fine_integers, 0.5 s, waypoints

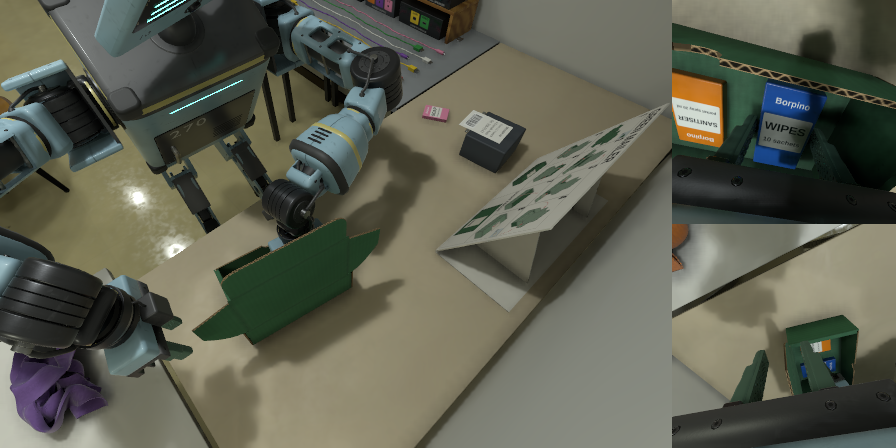R 583 -282 193, 1 21 -98, -99 14 2, 40. L 543 -31 18, 17 -4 -99, 13 99 -1, 64. Base. Camera 862 -187 714, -45 34 -83, 63 77 -3
58274,-28159,19343,-19522,22574,2374,3980,54313,-3126,1781,1967,29654,-382,6371,0,0,0

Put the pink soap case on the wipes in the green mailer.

58282,-28172,19351,-19520,22573,2373,3980,54368,-2938,6361,1963,29649,-390,6998,4,-9,0
